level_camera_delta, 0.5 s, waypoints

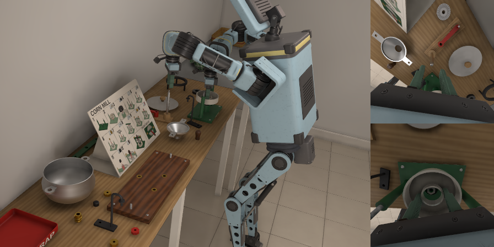R 216 920 2077, 1 100 0, 7 0 100, 52. L 6 808 1940, 0 100 0, -24 0 97, 36. Base. Camera 1020, 5 47 88, 99 -10 0

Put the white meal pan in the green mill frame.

R500510499500500500490 L500500500500500500500 B500500500
